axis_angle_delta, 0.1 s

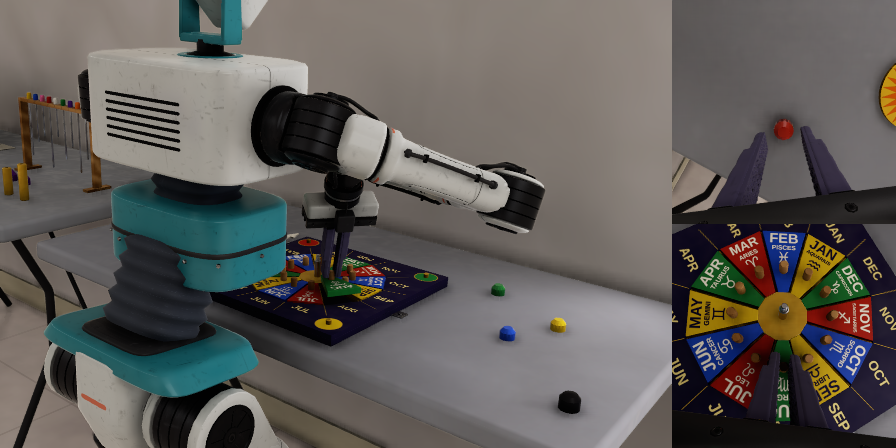R 317 -62 65, 21 27 -94, 80 -61 1, 12. L 538 523 51, 0 0 -100, -76 -65 0, 42. Base. Camera -773 -906 573, 76 58 -29, 62 -79 4

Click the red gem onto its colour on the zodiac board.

right position: -0.2 0.0 -1.1; rotation: -0.06 0.10 -0.99 0.5; gripper: 0.0
left position: 0.1 0.0 -1.4
base: 0.0 0.0 0.0
